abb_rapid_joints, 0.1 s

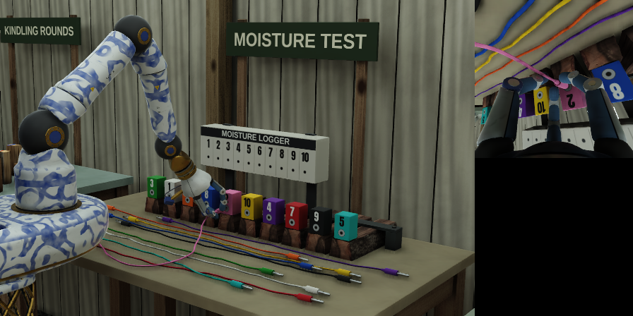R joints 7 42 6 121 32 -22 -65, 585 -62 852, 57 -18 -80, 76 48 43, 21, tips 0 -18 146, 16 9 147, -16 10 147. Torso joints 565. Base. Camera -884 -1360 1364, 76 63 -18, 64 -77 1
MoveAbsJ [7.4,41.9,5.7,120.9,32.4,-22.1,-64.7], vmax, fine, tool0;
g_MoveTo 20.7;
Set_thumb [0.0,-18.1,146.4];
Set_index [15.5,9.4,146.6];
Set_middle [-16.1,9.8,146.8];
Set_torso [565.0];
Set_base [0.0,0.0,0.0];

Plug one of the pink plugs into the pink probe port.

MoveAbsJ [18.0,45.3,15.3,126.6,17.3,-38.4,-55.2], vmax, fine, tool0;
g_MoveTo 20.4;
Set_thumb [0.0,-17.7,146.4];
Set_index [15.9,8.7,146.5];
Set_middle [-15.8,9.6,146.1];
Set_base [0.1,0.1,0.0];
